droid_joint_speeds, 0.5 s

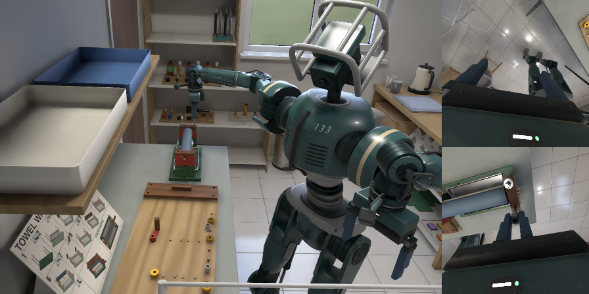R joints 98 122 -93 75 -95 92 -17, 91 -737 201, 0 0 -100, -51 -86 0, 16. L joints 19 104 5 121 115 -104 33, 298 388 370, 0 0 -100, 0 -100 0, 110. Torso joints 487. Base. Camera 864 690 887, -48 -74 -47, -85 53 4

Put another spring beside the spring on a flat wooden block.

[0.04, 0.00, -0.08, -0.01, -0.01, -0.05, 0.00, 1.00, 0.00, 0.00, 0.00, 0.00, 0.00, 0.00, 0.00, 0.00, 0.000, 0.000, 0.000, 0.000]
